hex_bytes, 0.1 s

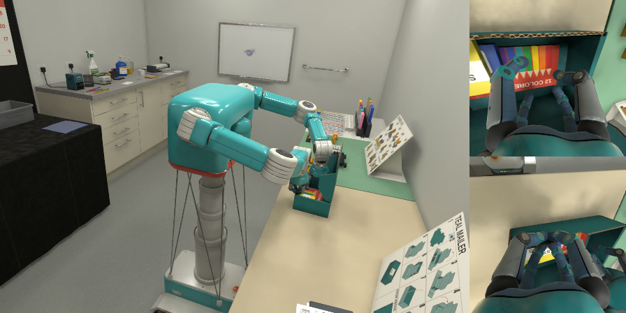R 316 667 1137, 13 94 32, 91 -24 33, 2, tips 0 -9 122, 9 0 123, 0 7 123, -7 0 122. L 421 671 1210, 11 96 26, -38 -20 90, 54, tips 0 20 123, 47 0 127, 0 -47 127, -21 0 123. Base. Camera 1511, 2 41 91, 100 -5 0

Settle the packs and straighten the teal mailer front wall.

800800800800800800FFF80080080080080080080080080080080080080D7FC8118027F37FD86780080080081A8007FA8007E67FA800800800800800800
